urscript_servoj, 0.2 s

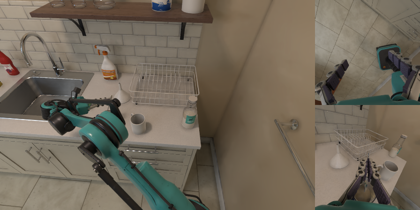R joints -14 56 118 -71 108 96, 672 -252 168, -9 -95 -30, -100 9 0, 1. L joints 19 26 101 0 90 -19, 579 365 196, 0 0 -100, 0 -100 0, 116. Torso joints 164. Camera 38 -51 763, 53 -45 -71, -65 -76 0
servoj([-0.2474, 0.9707, 2.0570, -1.2446, 1.8914, 1.6772]) # right
rq_move(252) # right
servoj([0.3293, 0.4532, 1.7704, 0.0017, 1.5674, -0.3295]) # left
rq_move(0) # left
set_torso([0.164])

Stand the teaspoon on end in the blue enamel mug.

servoj([-0.2480, 1.0225, 2.1216, -1.2409, 1.8922, 1.6784]) # right
rq_move(255) # right
